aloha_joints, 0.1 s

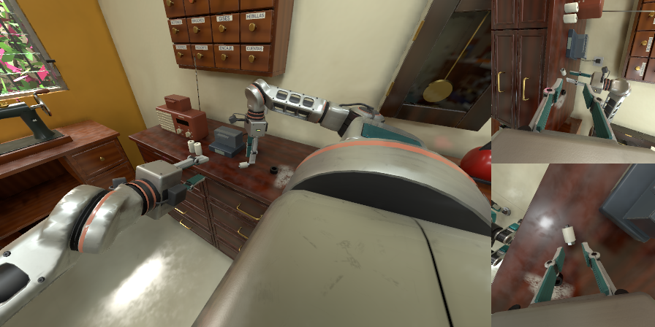R joints -21 86 41 105 -128 118 107, 450 -598 52, 6 6 -100, 73 -69 1, 42. L joints 82 -2 -77 104 -152 53 -79, 454 -315 166, 21 -91 -36, -7 -38 92, 50. Torso joints 202. Camera 145 -74 461, 43 -68 -59, -84 -54 0
[1.430, -0.036, -1.335, 1.813, -2.650, 0.928, -1.385, 0.35, -0.373, 1.499, 0.710, 1.831, -2.237, 2.052, 1.860, 0.29, 0.202]

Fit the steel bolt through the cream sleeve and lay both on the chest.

[1.430, -0.036, -1.335, 1.813, -2.650, 0.928, -1.385, 0.35, -0.334, 1.528, 0.787, 1.757, -2.303, 2.230, 1.706, 0.29, 0.202]
